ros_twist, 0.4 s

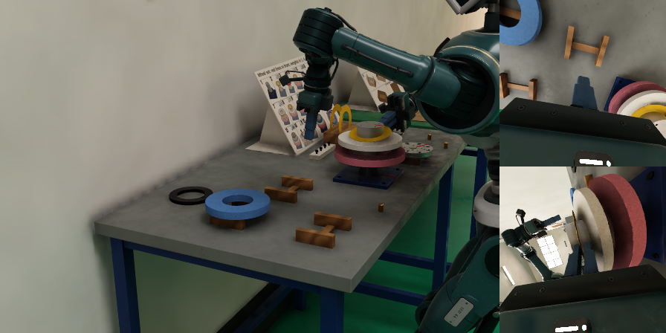R 339 -194 143, 25 93 -26, -6 -25 -97, 7. L 445 82 175, 15 0 -99, 0 -100 0, 0. Base. Camera -205 1558 620, 47 -83 -31, -88 -48 -3

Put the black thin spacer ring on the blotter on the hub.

right_twist: {linear: {x: -0.005, y: -0.036, z: 0.004}, angular: {x: -0.53, y: 0.14, z: 0.01}}
right_gripper: {position: 0.008}
left_twist: {linear: {x: 0.191, y: 0.125, z: -0.080}, angular: {x: 0.00, y: -0.30, z: 0.00}}
left_gripper: {position: 0.040}
cmd_vel: {linear: {x: 0.000, y: 0.000}, angular: {z: 0.000}}
